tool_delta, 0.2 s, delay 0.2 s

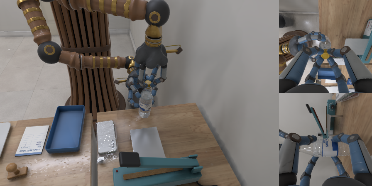R 66 602 569, 30 6 -95, 66 70 26, 80, tips 0 -52 178, 49 -2 178, -2 47 178, -49 0 179. L 68 478 556, 1 100 -1, 83 -1 -55, 25, tips 0 22 178, 22 0 178, 0 -22 178, -22 0 178. Camera 703, 5 70 71, 100 -6 0

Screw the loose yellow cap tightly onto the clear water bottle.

R500500499500500500485t500514495i477506492m509480493r525495491 L501498504502500500485t500479487i469499481m501531480r529502482
